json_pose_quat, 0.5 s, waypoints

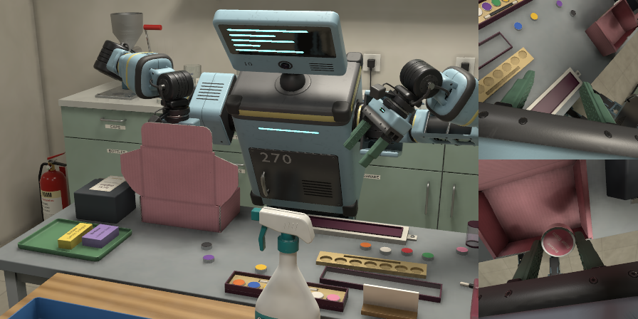R 384 -237 1010, 0 0 -100, -1 -100 0, 50. L 448 234 1103, 20 -58 -79, -79 -57 22, 70. Base. Camera 1779 430 1514, -90 -32 -31, -33 94 -1
{"right": {"position": [0.384, -0.237, 1.010], "rotation": [0.001, 1.000, -0.003, 0.001], "gripper": 0.050}, "left": {"position": [0.448, 0.234, 1.103], "rotation": [0.234, 0.856, -0.401, 0.228], "gripper": 0.070}, "base": [0.000, 0.000, 0.000]}

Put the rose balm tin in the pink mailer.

{"right": {"position": [0.383, -0.238, 1.010], "rotation": [0.000, 1.000, 0.000, 0.000], "gripper": 0.045}, "left": {"position": [0.446, 0.232, 1.104], "rotation": [0.231, 0.857, -0.400, 0.229]}, "base": [0.006, 0.032, -0.001]}
